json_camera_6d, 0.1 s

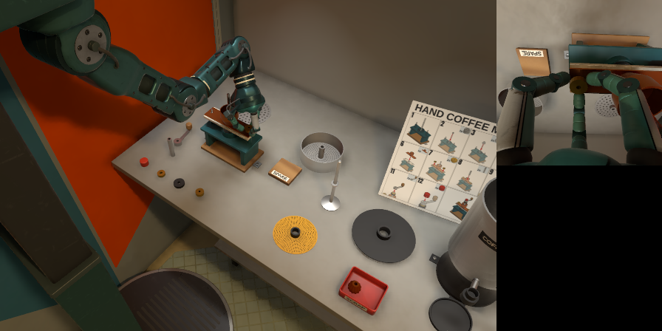R 1 -116 1261, 3 66 75, -42 -68 61, 28, tips 0 -24 151, 18 10 151, -19 11 152. Base. Camera 1774, -2 -66 -75
{"arm": {"position": [0.001, -0.116, 1.261], "rotation": [-0.907, 0.332, -0.260, -0.421, -0.676, 0.605], "gripper": 0.028, "thumb": [0.000, -0.024, 0.151], "index": [0.018, 0.010, 0.151], "middle": [-0.019, 0.011, 0.152]}, "base": [0.000, 0.000, 0.000]}

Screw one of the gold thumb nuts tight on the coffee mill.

{"arm": {"position": [0.000, -0.116, 1.261], "rotation": [-0.907, 0.332, -0.259, -0.420, -0.676, 0.605], "gripper": 0.046, "thumb": [0.000, -0.031, 0.152], "index": [0.027, 0.015, 0.152], "middle": [-0.028, 0.016, 0.151]}, "base": [0.000, 0.000, 0.000]}
